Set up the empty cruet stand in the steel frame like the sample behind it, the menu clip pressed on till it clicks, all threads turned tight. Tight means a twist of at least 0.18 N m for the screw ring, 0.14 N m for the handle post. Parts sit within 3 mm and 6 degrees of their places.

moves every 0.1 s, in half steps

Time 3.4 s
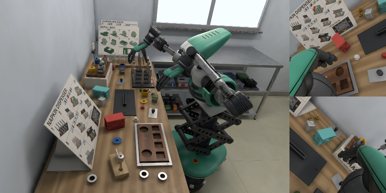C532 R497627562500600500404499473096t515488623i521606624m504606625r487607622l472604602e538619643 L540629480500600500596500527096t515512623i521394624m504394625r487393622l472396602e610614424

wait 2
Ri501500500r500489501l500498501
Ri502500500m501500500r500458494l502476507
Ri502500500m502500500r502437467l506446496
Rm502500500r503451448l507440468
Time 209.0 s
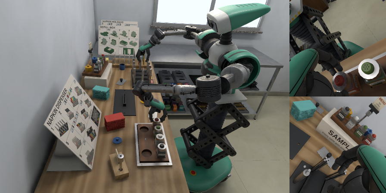C532 R505635591499600500400499493030t515524624i524569626m506569625r490540566l478539559e596593647 L528666453500600500402500478037t514479625i524427625m505427625r490458556l478459551e570592415

L500500498500390500500t500506500i500496500m500495500r500503503l501503503e554504450
L502498498500388500500i500497500m501496500r500501506l501502505
L502498498500388500500r500500504
L502498500502388502500t501500500r500500503l500500502e585498446
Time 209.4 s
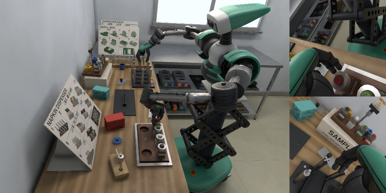C532 R505635591499600500400499493030t515524624i524569626m506569625r490540566l478539559e596593647 L528667453501600499454499411048t514485625i524422625m506422625r490459562l479461556e583593405

L500498500502388502500r500500502l500500502
L500498500500388502500r500500502
L502500500500388500500r500500502l500500502
L502498500500392502500r500500502
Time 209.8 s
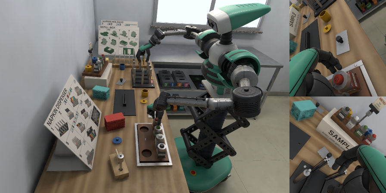C532 R505635591499600500400499493030t515524624i524569626m506569625r490540566l478539559e596593647 L528667453502600498531498405048t515485625i524422625m506422625r490460564l478461558e601593396

L502498502502404502500r500500502l500500502
L500496502502414502500
L500498502500420502500
L500498502500424502500
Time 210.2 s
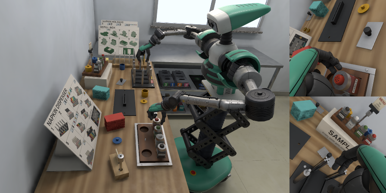C532 R505635591499600500400499493030t515524624i524569626m506569625r490540566l478539559e596593647 L528667453502600499580498440048t515485625i524422625m506422625r490460566l478461560e612594393

L502500502500424502500
L500500502500420500500
L500500502500412500500
L498498502498404502500
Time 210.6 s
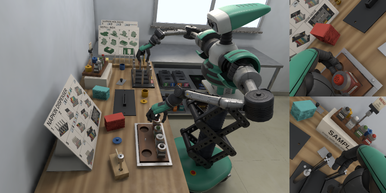C532 R505635591499600500400499493030t515524624i524569626m506569625r490540566l478539559e596593647 L528667453502600500600498495048t515485625i524422625m506422625r490460566l478461560e611595393

L498498502498396502500
L498498500498392500500
L500500500498390498500
L500500500498388498500t500497500i500503500m500503500
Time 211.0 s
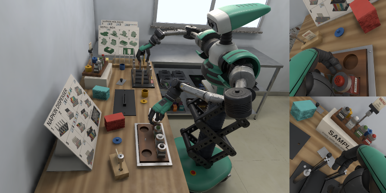C532 R505635591499600500400499493030t515524624i524569626m506569625r490540566l478539559e596593647 L528666453500600501576499565048t515485625i524422625m506422625r490460566l478461560e595596398

L500500502498388498500t500495499i500502500e397512556
L502500502498388498500t500499500i500500501m500501500
L502500502498388498500t500498500i500501500m500501500
L502500502499402496500t500492499i500505499m500505499r500500498l501499498e444512548
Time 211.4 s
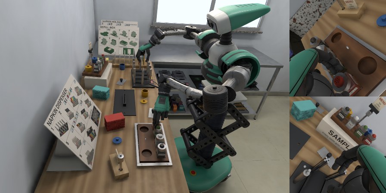C532 R505635591499600500400499493030t515524624i524569626m506569625r490540566l478539559e596593647 L528666453499600500507500600042t515481624i524424625m507424625r490460566l478461560e577600409

L502500502499442496500t499500500i500501500m500501500r500500499l501500500
Lt500502500i500500501r500500501
Li500499500l500500501
hold
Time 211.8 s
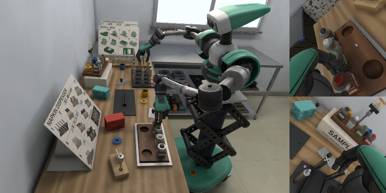C532 R505635591499600500400499493030t515524624i524569626m506569625r490540566l478539559e596593647 L528666453500600500491500600041t515481624i524425626m507425625r490460566l479461560e573600413

Lt500496500i500505500m500504500
Lt500495500m500505500e498490500
L500500500500502500500t500495500i500505500m500505500
L500500500t500501500m500505500e496484503
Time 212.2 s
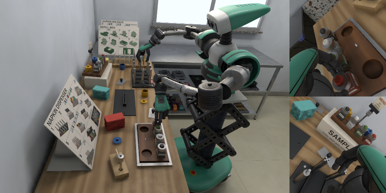C532 R505635591499600500400499493030t515524624i524569626m506569625r490540566l478539559e596593647 L528666453500600499491501600035t515479624i524429626m506429626r490460566l479461560e573599413

Lt501491498i499506498m500505498r500500499
Lt502475493i498513497m499511496r500500497l500500498
L500500500500512498500t504460485i498518495m499516493
L500500500500548498500t504460484i498519494m499517493r500500497l501500497
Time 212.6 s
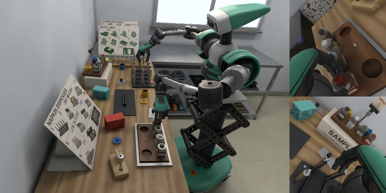C532 R505635591499600500400499493030t515524624i524569626m506569625r490540566l478539559e596593647 L528666453501600500495501600031t515477624i524431625m506431625r490460564l479461558e573597413

L500500500500582500500i498521493m500519492r500500497e540482464
L502500498502598500500r500500497l501499498
L502500498502602500500r500500497l500500498
L502500500500602500500r500500497l500500498
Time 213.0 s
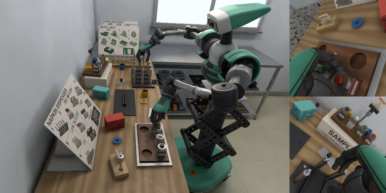C532 R505635591499600500400499493030t515524624i524569626m506569625r490540566l478539559e596593647 L528667453502600500563499578030t515476624i525431625m507431625r490460560l479460555e583594404

L500500500500602502500
L500500500502604502500r500499497l500499498
L502500500502604502500
L502500498502604502500
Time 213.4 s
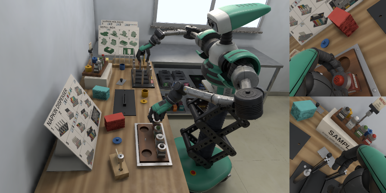C532 R505635591499600499400499493030t515524624i524569626m506569625r490540566l478539559e596593647 L528667453501600499599499515030t515476624i525431625m507431625r491459557l479460553e603594395

L500500498502600500500r499499499l500499498
L500500498502592500500
L500500500502582500500
L500500500502578500500r500498499
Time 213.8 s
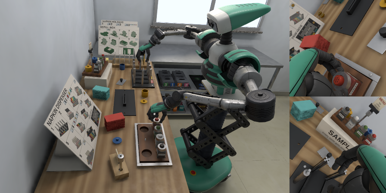C532 R505635591499600500400499493030t515524624i524569626m506569625r490540566l478539559e596593647 L528667453501600498588498453030t515476624i525431625m507431625r490458556l478459551e613594393

L500502498502576500500
L500502498502576500500e476492503
L500502498502582500500
L500502500502586500500
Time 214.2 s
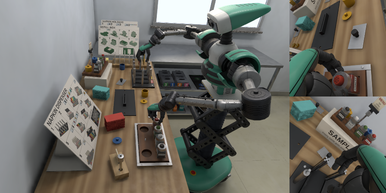C532 R505635591499600500400499493030t515524624i524569626m506569625r490540566l478539559e596593647 L528667453500600499549499413030t515476624i525431625m507431625r490457556l478459551e609593394

L500502500502578500500
L500502500502560498500
L500502500500546498500
L502502500500540500500e467496511
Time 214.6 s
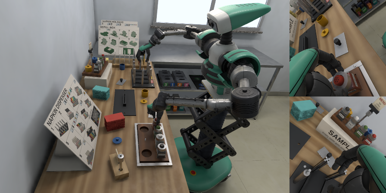C532 R505635591499600500400499493030t515524624i524569626m506569625r490540566l478539559e596593647 L528667453500600500511500401030t515476624i525431625m507431625r490457556l478459551e600594396

L502502500500540500500
L500502500500540498500
L500502500500540498500
L502502500500540500500t506461484i496521493
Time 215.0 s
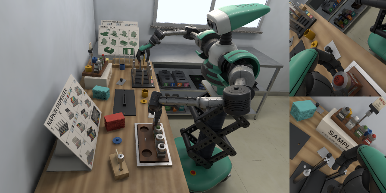C532 R505635591499600500400499493030t515524624i524569626m506569625r490540566l478539559e596593647 L528667453500600500486500401030t515476624i525431625m507431625r490457556l478459551e593594399

L502502500498540500500
L500502500498538498500
L500502498500532498500
L502502498500524498500e480496513
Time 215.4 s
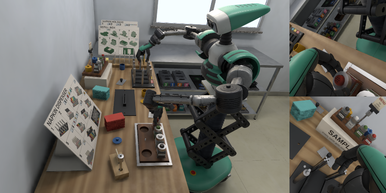C532 R505635591499600500400499493030t515524624i524569626m506569625r490540566l478539559e596593647 L527667453500600500459500409030t520476624i523430625m506432625r490457556l478459551e587594402

L502504498500516500500t500461484m499517493
L504504497498514500500
L502504498498514500500
L502502498500514498500
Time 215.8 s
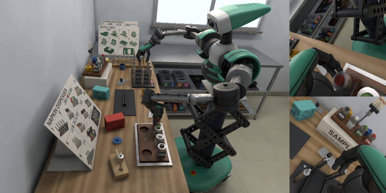C532 R505635591499600500400499493030t515524624i524569626m506569625r490540566l478539559e596593647 L528667453500600500450500413030t520476624i523430625m505432625r490457556l478459551e584594404

L502504498500514498500t498461483
L502504498500514500500
L500500500500496500500
Lt496461484
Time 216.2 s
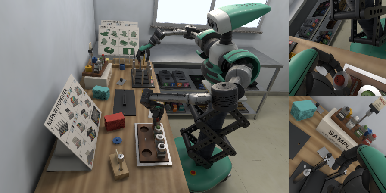C532 R505635591499600500400499493030t515524624i524569626m506569625r490540566l478539559e596593647 L528667453501600500449501414030t519476624i523430625m505432625r490457556l478459551e583594404

hold
R500500500
hold
L500500500500502500500t497474492i499515497m501511496
L502500498500504500500t499494499i500503499m500503499
Lt500501500i500499500m500499500
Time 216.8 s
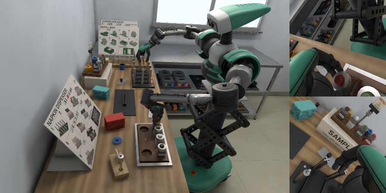C532 R505635591499600500400499493030t515524624i524569626m506569625r490540566l478539559e596593647 L528667453501600500449501414032t518477624i523430626m505432625r490457556l478459551e584594404

L500500500t500501500i500499500m500499500
L500500500t499501500i500499500m500498500
Lt499502500i500498500m500498500
Lt499507500i500493500m500493500r500501502l500501501
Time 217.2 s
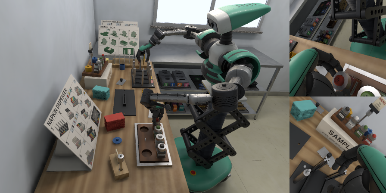C532 R505635591499600500400499493030t515524624i524569626m506569625r490540566l478539559e596593647 L528667453501600500448501415037t518479624i523427626m505429625r490457556l478459551e583594404

Lt498508500i500492500m501490500r500504504l500502505
R500498500t500499500i500502500m500502501 L500498500t498505500i500495500m501494500r500501505
R497488505t500493500i500507500m500508501 L500486500t498501500i500500499m501499500r500501503
R490476514502502500500t500487500i500512499m500513500 L500466500500496500500i500501500r500499504l501500502
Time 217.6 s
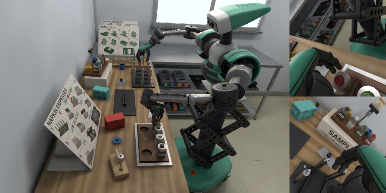C532 R505635591499600500400499493035t515522624i524572626m506572626r490540566l478539559e596593647 L528666453501600500448501415050t516486624i523421625m506421625r490459561l478461555e584594404

R469476541504504499500t500486500i500514500m500514500 L500434500500486500500t499499500
R447486572504508499500t500490500 L502404500500474500500r500499503l501500502e532472482
R431496598506510501500 L500390500502460500500r500500502l500500502e549466475
R422502608508512501500 L500388502502446500500e555472474
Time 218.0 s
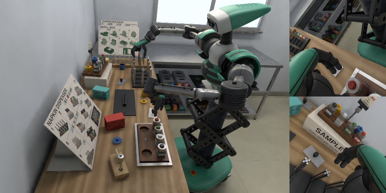C532 R495631604500600503400500497062t515508624i524586626m506586626r490540566l478539559e594593646 L528649453500600501464501407049t515485624i523421626m506422625r490458564l479461558e590589401

R420508612510514501500 L500394500500438500500r500501501l500500502e557478476
R418508610510514501500 L498398498500434500500r500501501e554484481
R418512610512516502500 L491402495502434500500e546486484
R418518610512516500500 L485406494502432498500e537484491
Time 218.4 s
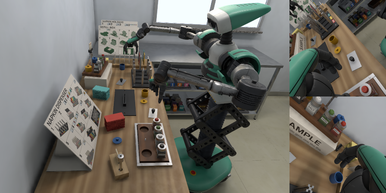C532 R478633627501600509400500507063t515508624i524586626m506586626r490540566l478539559e585593643 L527628453500600501509501400049t515485624i523421626m506422625r490460566l479461560e601585396

R420530608512516500500 L470414490500432498500
R422540606512516500500 L454422486500432500500
R434570590512516500500 L433442479500434500500
R449594568512514500500 L415462471500436500500
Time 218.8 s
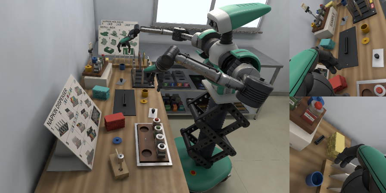C532 R463641648503599515402501519063t515508624i524586626m506586626r490540566l478539559e570596634 L518612450500600500554500416049t515485624i523421626m506422625r490460566l479461560e603581396

R469610539512512500500 L409480468500444500500
R486612516510508501500 L411492470500452500500e460478520
R497590505506506501500 L436506478500466500500e468482516
R500560502 L464514487498480500500
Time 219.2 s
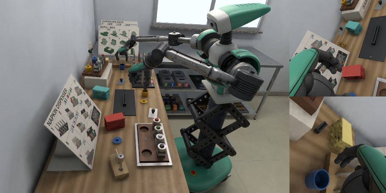C532 R459663654506598520403500525063t515508624i524586626m506586626r490540566l478539559e563604627 L500610444501600501579500439049t515485624i523421626m506422625r490460566l479461560e595577400

R500528500502502502500 L487514494498492502500
hold
hold
L500500500500500500500
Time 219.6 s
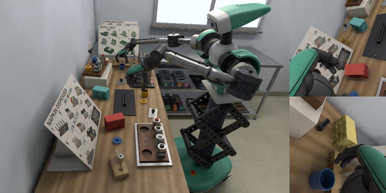C532 R459667654505598521403499526063t515508624i524586626m506586626r490540566l478539559e563605626 L499611443500600500582500442049t515485624i523421626m506422625r490460566l479461560e595577400

R500502500
R500514500 L500500502
R500528500t500502500m500498500
R500538500t500506500i500497500m500495500
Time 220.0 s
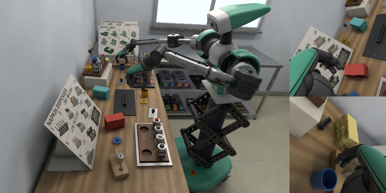C532 R459670654505598521403499526063t515508624i524586626m506585626r490540566l478539559e562606625 L499611443500600500582500442049t515485624i523421626m506422625r490460566l479461560e594577400

R500538500
R500526498t500505500i500497500m500495500
R500510500t500504500i500496500m500495500
R500500500t500504500i500496500m500495500
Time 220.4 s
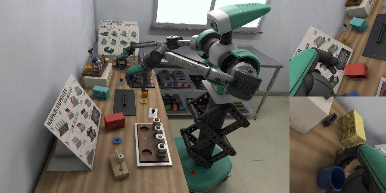C532 R459675654505598521403499526051t515514624i524582626m506579626r490540566l478539559e561609623 L499611443500600500582500442049t515485624i523421626m506422625r490460566l479461560e594577400

Rt500504500i500496500m500495500
Rt500504500i500495500m500495500
Rt500499500i500495500m500499500
Ri500494500
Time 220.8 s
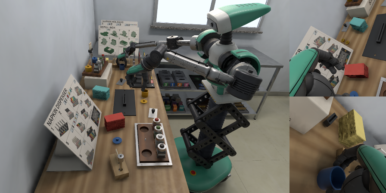C532 R459675654505598521403499526044t515517625i524577626m506575626r490540566l478539559e561609623 L499611443500600500582500442049t515485624i523421626m506422625r490460566l479461560e594577400

Ri500494500
Rt500502499i500498499m500498499
Rt500509499i500497499m500496499r500500499l501500499
R500498500t501515498i499495499m500494498r500500497l501500497
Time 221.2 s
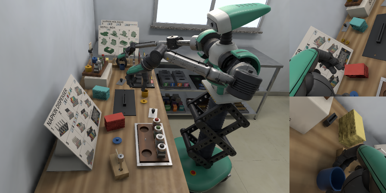C532 R459675654505598521403499526044t515515624i524573626m506574625r490540566l478539559e561609623 L499611443500600500582500442049t515485624i523421626m506422625r490460566l479461560e594577400

R500484500500498500500t501516498i499493499m500493498e501486506
R502466498500496500500r500500497l501500497
R503446479500494500500i499492498m500492498r500500497
R506436455500490500500l500500498
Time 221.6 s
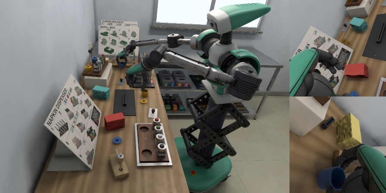C532 R459671653505598522403499524041t515517624i524573626m506574625r490540562l479539556e563605626 L498611443500600500582500442049t515485624i523421626m506422625r490460566l479461560e594577400

R509446420500484500500r500500497l500500498
R513466389500480500500
R516482369500478498500t501515497r500501497l500501498
R516488365498478498500e505492505
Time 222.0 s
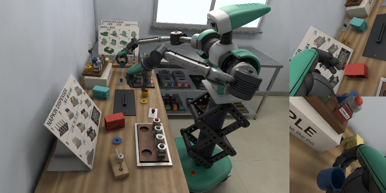C532 R461661632501597523401499511041t515517624i524573625m506573625r490540559l479540553e568602632 L499611443500600500582500442049t515485624i523421626m506422625r490460566l479461560e594577400

R516494363498474498500e498492498
R516496365500472500500r500501498l500501499
R518498364500472500500
R518498364498470498500
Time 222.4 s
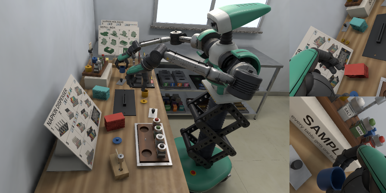C532 R464660604497597523400499492041t515517624i524573625m506573625r490541557l478541552e567602631 L499611443500600500582500442049t515485624i523421626m506422625r490460566l479461560e594577400

R518498364498468498500r499501499l500501499
R520500366500468498500e474500475
R524500367500468500500e472500472
R526498367500468500500e471502468
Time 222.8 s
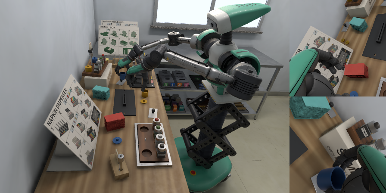C532 R468660576493597522405500469041t515517624i524573625m506573625r490542556l478542551e562603626 L499612443500600500582500442049t515485624i523421626m506422625r490460566l479461560e594577400

R529498369498468500500e471506464
R531498369498466500500e468506460
R533500370498466500500e468506458
R535498372500466500500
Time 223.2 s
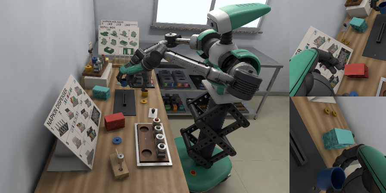C532 R474660549487597519415499448041t515517624i524573625m506573625r489542556l478542551e555604618 L499612443500600500582500442049t515485624i523421626m506422625r490460566l479461560e594577400

R537498374500466500500
R541498371500466500500
R543500373498468500500e471504437
R545498373498468500500e473502433
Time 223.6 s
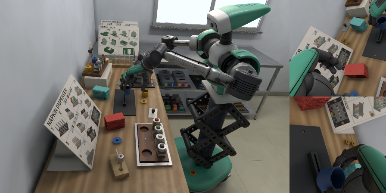C532 R482660522483597516429500429041t515517624i524573625m506573625r489542556l478542551e549605606 L499611443500600500582500442049t515485624i523421626m506422625r490460566l479461560e594577400

R545498375500470500500e474502429
R550502376500470500500e478506424
R550498376498470500500e481506422
R552498376498472500500e487504417
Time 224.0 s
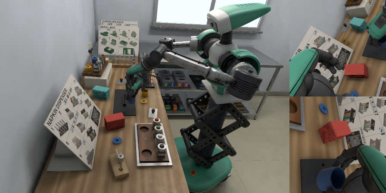C532 R491660496480597512447500415041t515517624i524573625m506573625r489542556l478542551e544606590 L498611443500600500582500442049t515485624i523421626m506422625r490460566l479461560e594577400

R554500378500474500500e490506411
R554500378500474500500e495504406
R554502376498476500500e503506403
R552502376498478500500e510506398
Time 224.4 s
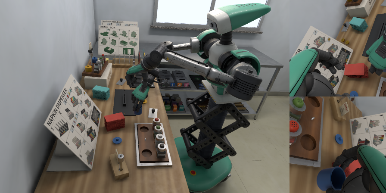C532 R502660470479597509463500407041t515517624i524573625m506573625r489542556l478542551e543607570 L499612443500600500582500442049t515485624i523421626m506422625r490460566l479461560e594577400

R549510386498482500500e519508401
R543520399498486500500e524510410
R528526436498490502500
R512532472
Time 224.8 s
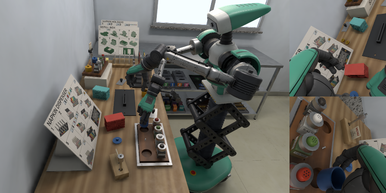C532 R511664450478597506474500404041t515517624i524573625m506573625r489542556l478542551e547609552 L499612443500600500582500442049t515485624i523421626m506422625r490460566l479461560e594577400

R500522498
R498510502
hold
hold
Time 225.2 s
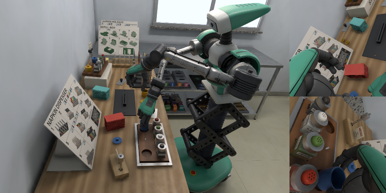C532 R511667449478597506474499403041t515517624i524573625m506573625r489542556l478542551e548610552 L499611444500600500582500442049t515485624i523421626m506422625r490460566l479461560e594577400

hold
R502500500500500502500
R502502500
R504506497502500502500
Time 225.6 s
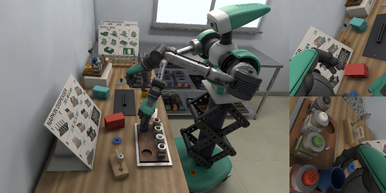C532 R511667449477597506474499403041t515517624i524573625m506573625r489542556l478542551e548610552 L499611443500600500582500442049t515485624i523421626m506422625r490460566l479461560e594577400

R502510500
R502512500
R498512502
R500512500
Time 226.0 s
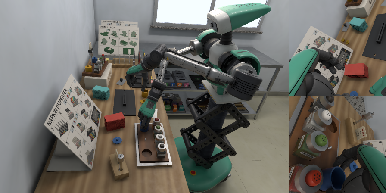C532 R511670449476597507474500403041t515517624i524573625m506573625r489542556l478542551e548611551 L499611443500600500582500442049t515485624i523421626m506422625r490460566l479461560e594577400

R500510500
R500510500
R500510500
R500512500
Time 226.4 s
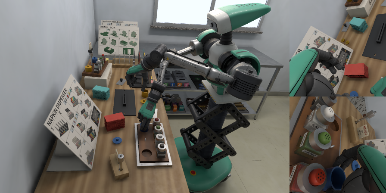C532 R511672449476597507474500404041t515517624i524573625m506573625r489542556l478542551e549613550 L499611443500600500582500442049t515485624i523421626m506422625r490460566l479461560e594577400

R502512500
R500510502
hold
hold
